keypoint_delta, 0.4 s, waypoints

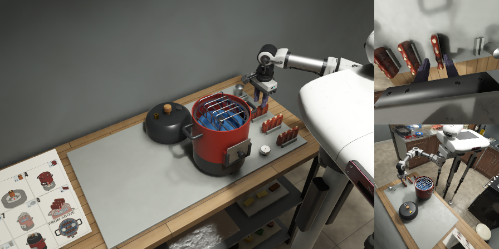R 281 851 1061, 0 100 0, -52 0 86, 36. Base. Camera 956, -2 68 74, 100 3 0

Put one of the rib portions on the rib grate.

R498529504499499504504500496 B500500500
